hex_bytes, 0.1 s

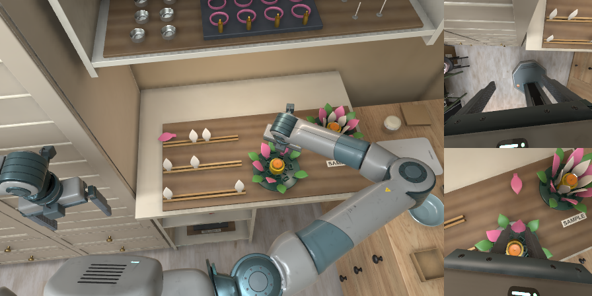R 183 1036 598, 13 95 28, 91 0 -41, 39. L -396 798 267, 0 100 0, 97 0 26, 128. Base. Camera 1120, -4 86 50, 100 4 0

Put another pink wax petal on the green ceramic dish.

7ED7FE829800800800B54800800800800800800000800800800
